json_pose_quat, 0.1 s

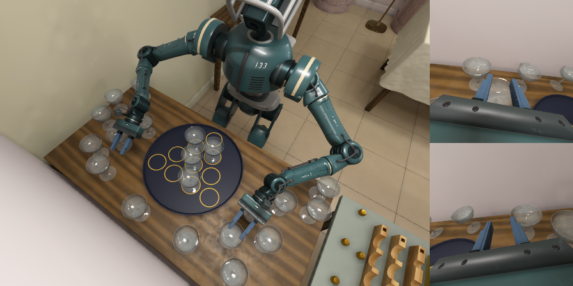R 627 -279 165, 92 13 -37, 14 -99 0, 38. L 628 283 163, 92 -15 -37, -16 -99 0, 38. Base. Camera 780 261 937, -45 -26 -86, -55 84 3
{"right": {"position": [0.627, -0.279, 0.165], "rotation": [0.041, -0.824, -0.059, -0.562], "gripper": 0.038}, "left": {"position": [0.628, 0.283, 0.163], "rotation": [0.044, 0.824, -0.069, 0.560], "gripper": 0.038}, "base": [0.000, 0.000, 0.000]}

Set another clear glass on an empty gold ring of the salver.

{"right": {"position": [0.632, -0.248, 0.145], "rotation": [0.043, -0.824, -0.062, -0.562]}, "left": {"position": [0.630, 0.248, 0.154], "rotation": [0.041, 0.825, -0.063, 0.561]}}
